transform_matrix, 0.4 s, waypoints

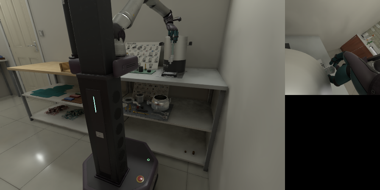R 560 -229 1049, 0 0 -100, -82 -57 0, 34, tips 14 22 124, 24 71 126, 6 71 125, -10 41 61, -22 40 55. Base. Camera -598 -419 1044, 86 35 -37, 37 -93 -2
matrix: 0.573 -0.820 0.002 0.560 -0.820 -0.573 -0.005 -0.229 0.005 0.001 -1.000 1.049; gripper: 0.034; thumb: 0.014 0.022 0.124; index: 0.024 0.071 0.126; middle: 0.006 0.071 0.125; ring: -0.010 0.041 0.061; little: -0.022 0.040 0.055
base: 0.000 0.000 0.000

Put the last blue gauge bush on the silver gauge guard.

matrix: 0.574 -0.819 0.003 0.559 -0.819 -0.574 -0.005 -0.228 0.006 0.000 -1.000 1.077; gripper: 0.032; thumb: 0.014 0.023 0.125; index: 0.024 0.072 0.125; middle: 0.006 0.070 0.125; ring: -0.010 0.041 0.064; little: -0.021 0.039 0.058
